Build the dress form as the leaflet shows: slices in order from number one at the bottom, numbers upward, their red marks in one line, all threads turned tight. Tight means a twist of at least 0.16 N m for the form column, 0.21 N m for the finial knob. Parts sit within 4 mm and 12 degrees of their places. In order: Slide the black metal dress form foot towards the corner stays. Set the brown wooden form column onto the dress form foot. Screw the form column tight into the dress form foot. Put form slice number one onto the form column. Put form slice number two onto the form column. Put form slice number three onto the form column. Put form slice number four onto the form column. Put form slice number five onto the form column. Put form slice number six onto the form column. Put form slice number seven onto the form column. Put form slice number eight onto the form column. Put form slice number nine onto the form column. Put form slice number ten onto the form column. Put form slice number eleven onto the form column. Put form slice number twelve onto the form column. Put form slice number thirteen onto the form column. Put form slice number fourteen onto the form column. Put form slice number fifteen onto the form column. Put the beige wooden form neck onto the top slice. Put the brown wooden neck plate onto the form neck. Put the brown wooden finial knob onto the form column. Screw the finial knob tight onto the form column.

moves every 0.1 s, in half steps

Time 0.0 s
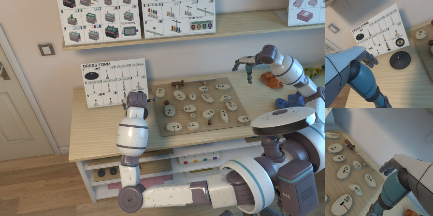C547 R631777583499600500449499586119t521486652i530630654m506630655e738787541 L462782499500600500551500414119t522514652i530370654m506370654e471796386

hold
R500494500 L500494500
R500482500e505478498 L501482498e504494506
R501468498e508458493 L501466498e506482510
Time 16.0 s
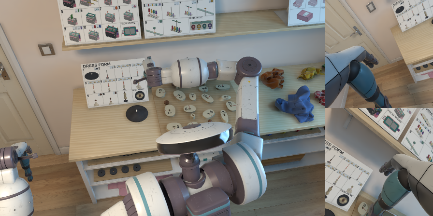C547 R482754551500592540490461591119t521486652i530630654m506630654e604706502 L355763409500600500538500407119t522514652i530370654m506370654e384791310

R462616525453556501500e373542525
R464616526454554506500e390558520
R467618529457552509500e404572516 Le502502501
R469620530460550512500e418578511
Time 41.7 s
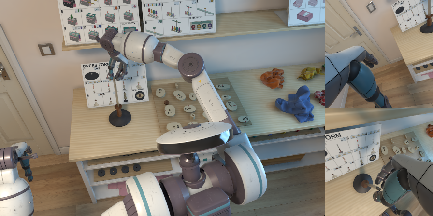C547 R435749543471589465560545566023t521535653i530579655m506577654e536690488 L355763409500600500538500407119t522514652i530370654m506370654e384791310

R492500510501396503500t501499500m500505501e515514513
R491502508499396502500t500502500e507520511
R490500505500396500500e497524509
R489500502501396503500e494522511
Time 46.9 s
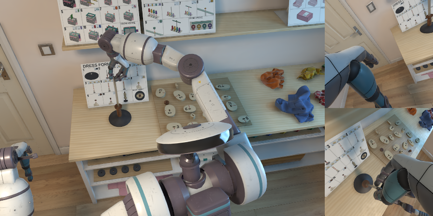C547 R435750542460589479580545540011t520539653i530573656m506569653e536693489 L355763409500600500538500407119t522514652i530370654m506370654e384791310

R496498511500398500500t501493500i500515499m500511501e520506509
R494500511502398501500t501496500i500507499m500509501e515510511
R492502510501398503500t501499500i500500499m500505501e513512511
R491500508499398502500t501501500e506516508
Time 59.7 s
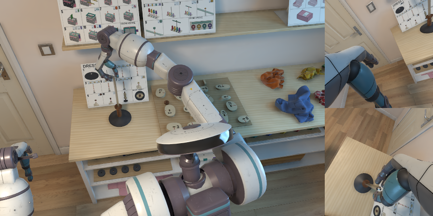C547 R432750543545589501411545499022t521537653i530579655m506579654e523708488 L355763409500600500538500407119t522514652i530370654m506370654e384791310

R499500497501482498500i500494499
R500500500500498500500t500504500i500495500m500495500
R501500503500510500500t500499500i500496500m500495500
R503500503500516500500i500496500m500495500
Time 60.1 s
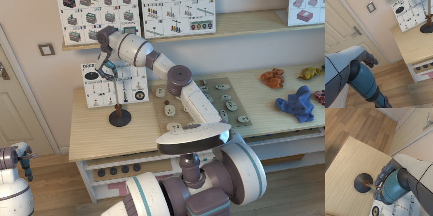C547 R432750543546589502411546497013t521540653i530573655m506573654e522708487 L355763409500600500538500407119t522514652i530370654m506370654e384791310

R501500503500530500500i500495500m500495500
R503500505500550500500i500498500m500495500
R504500508500574500500i500501500m500495500e528486511
R508500509502594501500t501503499i500498499m500500499
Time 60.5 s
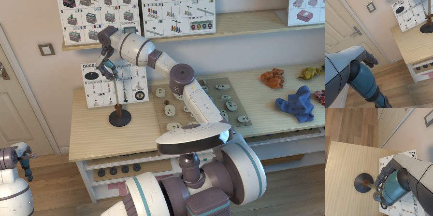C547 R432750544542589482419546535012t520537653i530571655m506566654e525707489 L355763409500600500538500407119t522514652i530370654m506370654e384791310

R512500508502604501500t502509498i500494498m500500499e545474517
R512502508501606503500t502515497i500489497m501499499e544472515
R511500506501606503500t502515496i499489496e536472512
R512502502502604501500t502515496m500497499e533474507
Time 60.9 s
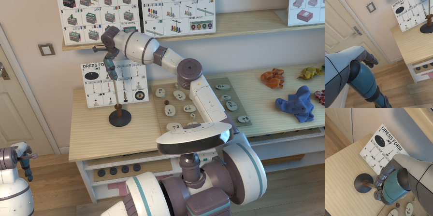C547 R434750544517589458466546582007t519540653i530569654m506566653e534701491 L355763409500600500538500407119t522514652i530370654m506370654e385791310

R514502503500604500500i499490497e522476503
R513502500500606500500e517476499
R512500496500606500500e509476497
R511500491501606498500t503508498i500494497m500501500e503480492
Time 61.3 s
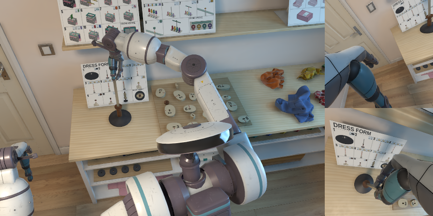C547 R435750543483589458532546583004t519542652i530568655m506564653e539696492 L355763409500600500538500407119t522514652i530370654m506370654e385791310

R508502490499606497500t503506499i500494498m500501501e493486489
R506500489498604499500t503505499i499495498m500502501e487488489
R504500489498604499500t503507498m500501500e481490487
R503500486498604499500t504508498i499493498m500499500e477494488
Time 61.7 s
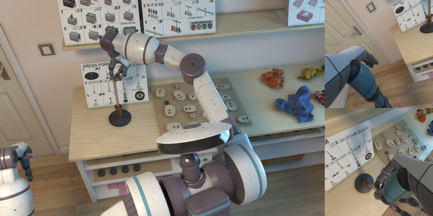C547 R435750542458589481581546537005t519542652i530568654m506566653e538693490 L355763409500600500538500407119t522514652i530370654m506370654e384791310

R498500487498606499500t504510498e473500487
R496500486498598499500t504511498i500491497m500498500e468502487
R497500491499562497500t504512497i499490496m500499499
Ri499490496
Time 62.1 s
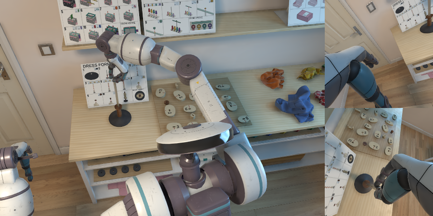C547 R435750542455589507588545488003t519542653i530568655m506564653e533693488 L355763409500600500538500407119t522514652i530370654m506370654e384791310

R498502499
R499502497499500502500
hold
hold
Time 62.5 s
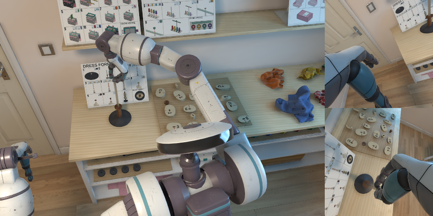C547 R435750542455589507588545487003t519542653i530568655m506564652e533693487 L355763409500600500538500407119t522514652i530370654m506370654e384791310

R498502499499494502500t503509497i500493497
R498502499499488502500t501503499i500497499
R499500502497472501500t500499500i499500500
R501500504498452499500i499501500m500501500
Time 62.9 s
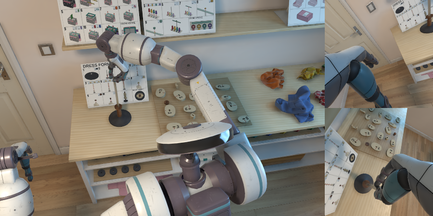C547 R435750542455589500589545499005t519541653i530569655m506564652e533693488 L355763409500600500538500407119t522514652i530370654m506370654e384791310

R499502508500426500500t500499500i500501500m500502500e518500508
R499502510499406502500t500499500i500501500m500502500e523500512
R498500512499396502500t500497500i500503500m500504500e523502512
R496500511499394502500t501494500i500508499m500510501e519508513
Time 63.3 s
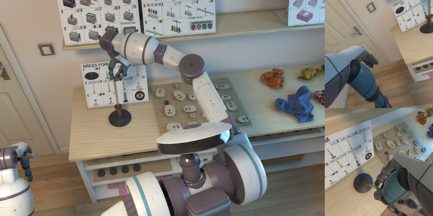C547 R435750542464589471571546554011t519539653i530572655m506567652e536694490 L355763409500600500538500407119t522514652i530370654m506370654e384791310

R492502510501394503500t501494500i500511499m500513501e515512513
R490500511501396503500t502496500i500510499m500510501e511516510
R490500509502396501500t501500500i500503500m500505501e504518508
R491500508502396501500i500499501m500502501e496520507
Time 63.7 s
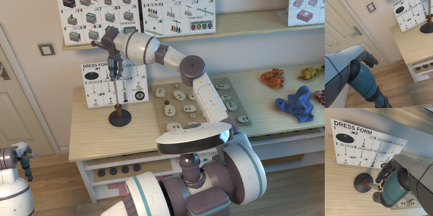C547 R434750543493589455515546587026t521535653i530582654m506579654e537697491 L355763409500600500538500407119t522514652i530370654m506370654e384791310

R490500505499396502500e490524505
R491500503499396502500e486524504
R489500502499396502500e482526498
R490502499500396500500e475524494
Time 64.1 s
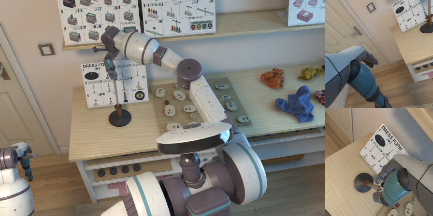C547 R434750544526589462451546574024t521535653i530580655m506579654e533702491 L355763409500600500538500407119t522514652i530370654m506370654e384791310

R489500496500398500500e468522489
R490500492499398502500e470520490
R492500491499398502500
R496500492500404500500
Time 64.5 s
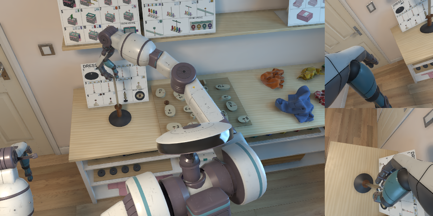C547 R432750544544589490413545521024t521535653i530580655m506579654e527706489 L355763409500600500538500407119t522514652i530370654m506370654e384791310

R497502495500440500500
R498500499498478499500
hold
hold
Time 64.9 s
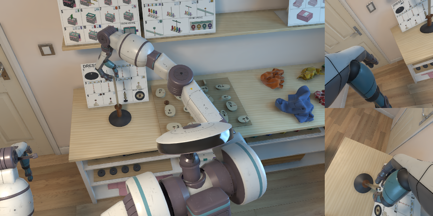C547 R432750544545589497411545505024t521535653i530580655m506579654e523708488 L355763409500600500538500407119t522514652i530370654m506370654e385791310

R499502497501486498500i500498500m500499501
R499502496501474498500t500504501i500494500m500496501
Rm500495500
R500500500500498500500t500504500i500494499m500494499
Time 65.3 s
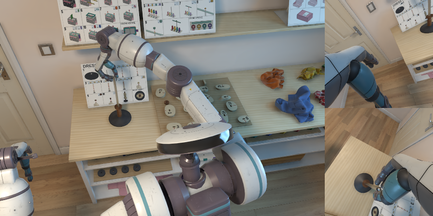C547 R432750543546589503411546495017t521538654i530575655m506575655e522709487 L355763409500600500538500407119t522514652i530370654m506370654e385791310

R502500501500508500500t500506500i500494500m500494500
R501500503500516500500t500501500i500495500m500495500
R501500504500532500500i500495500m500495500
R501500504500550500500i500500499m500494500e519488506
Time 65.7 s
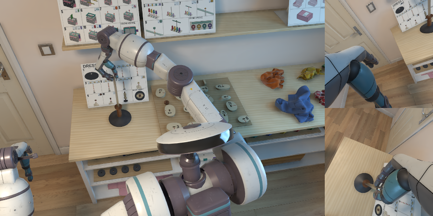C547 R432750544546589495412546510010t521539654i530570655m506569655e523709488 L355763409500600500538500407119t522514652i530370654m506370654e385791310

R504500508502574501500t501504499i500498499m500499499
R508500509502594501500t502510498i500495499m500500499
R512498508502604501500t503515496i500492498m500499498e541474516
R510500508500606500500t503517495i499489496m500497498e537472508
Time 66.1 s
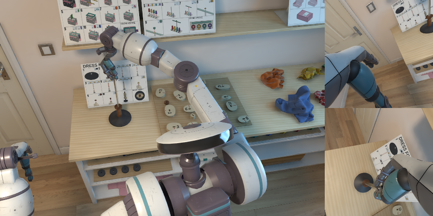C547 R433750544533589467438546563006t520542653i531571655m506567653e530705491 L355763409500600500538500407119t522514652i530370654m506370654e384791310

R511500506502606501500e540472507
R512500502502604501500t503512497m500499500e533474507
R512500502500604500500t504510498i499491497e525478502
R511500499500606500500t504508498i500492497m500501501e513478498
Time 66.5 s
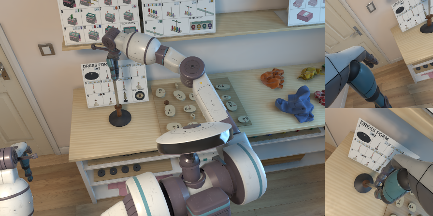C547 R434750543500589454499546589004t519543653i530570655m506565653e537699492 L355763409500600500538500407119t522514652i530370654m506370654e384791310

R511500498500606500500t504505499i500493498m500502501e508478496
R511500493498606499500t504507499m500501501e503480492
R509500492498606499500t504509498i499492498e492484491
R506500489499606497500t504511497i499491497m500499499e485486487
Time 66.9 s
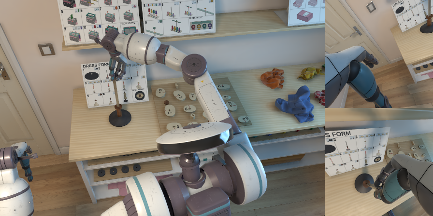C547 R435750543471589464554546570006t520542653i530570655m506566654e539695491 L355763409500600500538500407119t522514652i530370654m506370654e384791310

R504500489499604497500t504509497i499492497m500499499e482490485
R502500488498604499500t504510497i499491496e477496488
R500500487498604499500t504508498i499492497e475500487
R498500489498598499500t504507499m500501501e471502486
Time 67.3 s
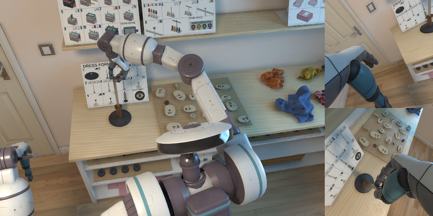C547 R434750542454589498589546505005t520543653i530570655m506565653e535693489 L355763409500600500538500407119t522514652i530370654m506370654e384791310

R499500491498562499500t504506499i499493498
R499500496498524499500
Rt503508498
Rt503509497i500492497m500499499
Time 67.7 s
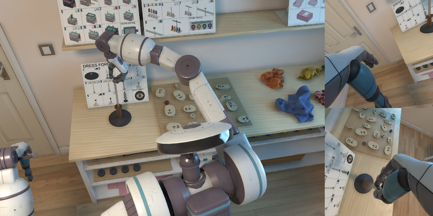C547 R434750541455589507588545487006t521542653i530570655m506566654e532693488 L355763409500600500538500407119t522514652i530370654m506370654e384791310

Rt502508498i500493498
R501500498499496502500t501502500i500498499m501500500
R500500500499490502500t500499500i499501500m500501501
R501500503499472502500t500499500m500502501
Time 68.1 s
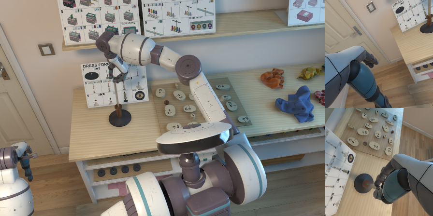C547 R434750541455589504589545492007t521541653i530571655m506566654e533693488 L355763409500600500538500407119t522514652i530370654m506370654e384791310

R501500504499452502500t500499500i500501500
R502500507500428500500t500499500i500501500m500502500e520498509
R501500511500408500500t500497500i500503500m500504500
R498500512500398500500t500493500i500509499m500509500e520504511
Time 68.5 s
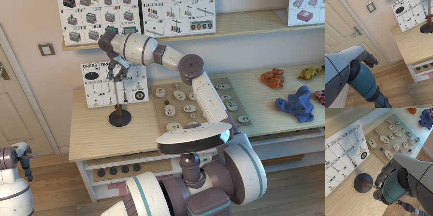C547 R435750542460589479580546540013t521539653i530574655m506570654e536694489 L355763409500600500538500407119t522514652i530370654m506370654e385791310

R496502513500396500500i500510499m500511500e518508508
R494500513501396503500t500497500i500506500m500508501e513508511
R494500511501396503500t501501500i500501500e513512511
R493498508499398502500i500498500e504516508
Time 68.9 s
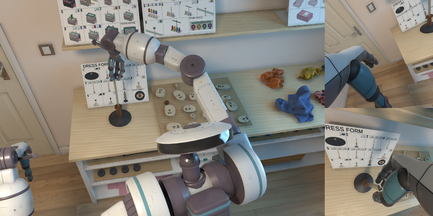C547 R434750543481589458538546580026t521535653i530582655m506579655e538696491 L355763409500600500538500407119t522514652i530370654m506370654e384791310

R492500506500398500500m500501500e494522506
R488500504501398503500e492522506
R489500502501396503500e486520504
R489500501499398502500e479524499
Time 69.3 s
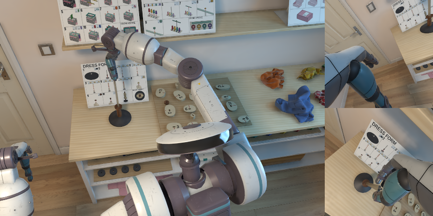C547 R434750544515589456473546585024t522536653i530580654m506580655e535701492 L355763409500600500538500407119t522514652i530370654m506370654e384791310

R490500499500398500500e472524495
R489502496500398500500e467524491
R489500494500398500500e466524489
R492500491498398499500e465522484
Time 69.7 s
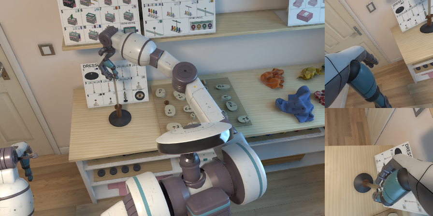C547 R433750544542589482419546537024t522536653i530580654m506580655e528705490 L355763409500600500538500407119t522514652i530370654m506370654e385791310

R494502492498404499500e463518483
R496500494500438500500
hold
hold
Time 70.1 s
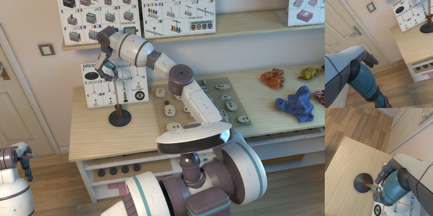C547 R432750543546589498411546505024t522536653i530580654m506580655e524708488 L355763409500600500538500407119t522514652i530370654m506370654e385791310

hold
R500500500498488499500t500502500i500499500m500498500
R501500498498478499500t500505500i500496500m500495500
Rm500495500
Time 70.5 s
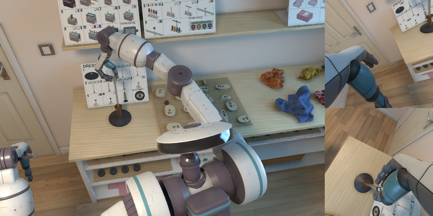C547 R432750543546589502411546496018t522539653i530578654m506577655e523708488 L355763409500600500538500407119t522514652i530370654m506370654e385791310

R500498500500498500500t500505500i500496500m500495500
R502498501500508500500t500505500i500496500m500495500
R501500503500516500500t500499500i500496500m500495500
R501500504500532500500i500495500m500495500
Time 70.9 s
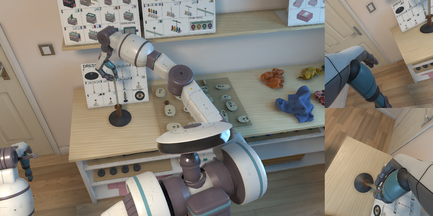C547 R433750544546589498411546504011t522541654i530573655m506571655e523708488 L355763409500600500538500407119t522514652i530370654m506370654e385791310

R501500504500550500500i500495500m500495500
R504500508500574500500i500501500m500495500e530484510
R508500509502594501500t500506499i500499499m500500499
R512500508502602501500t502512497i500496498m500499498
